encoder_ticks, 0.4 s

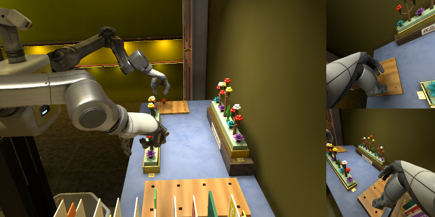R joints 120 101 -118 114 127 -39 1, 569 -386 230, -6 33 -94, 91 40 8, 69, tips 12 9 134, 26 93 136, 7 93 135, -11 43 71. L joints 86 80 -95 131 50 -72 101, 605 309 115, 0 0 -100, -94 -35 0, 36, tips 14 -25 134, 26 -77 136, 7 -77 135, -11 -43 71. Torso joints 629. Base. Camera 640 -918 586, -2 91 -42, 100 0 -5
3410,3198,706,3348,3493,1601,2060,69,12,9,134,26,93,136,7,93,135,-11,43,71,3021,2960,968,3538,2615,1234,3199,36,14,-25,134,26,-77,136,7,-77,135,-11,-43,71,629,0,0,2048

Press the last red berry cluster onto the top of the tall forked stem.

3411,3198,706,3347,3492,1600,2060,69,11,8,134,26,93,136,7,93,135,-11,44,71,2934,3030,946,3453,2552,1394,3097,36,14,-25,134,26,-77,136,7,-76,135,-11,-43,71,628,0,0,2048
